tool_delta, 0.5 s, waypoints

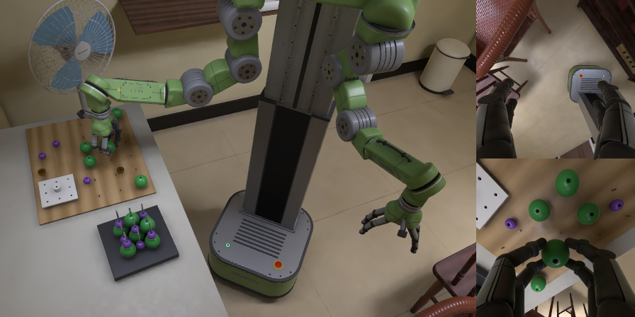R -362 1072 996, 0 100 0, 27 0 96, 27, tips 19 -21 146, 18 22 146, -18 20 146, -18 -20 146. L 524 1005 645, 0 100 0, -93 0 37, 126, tips 18 74 147, 18 -74 147, -18 -74 147, -18 74 147. Base. Camera 1993, 6 74 67, 100 -8 0

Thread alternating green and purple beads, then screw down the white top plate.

R422407442500499470485t499512496i500483494m500483493r500517494 L500499500500500500500 B500500500
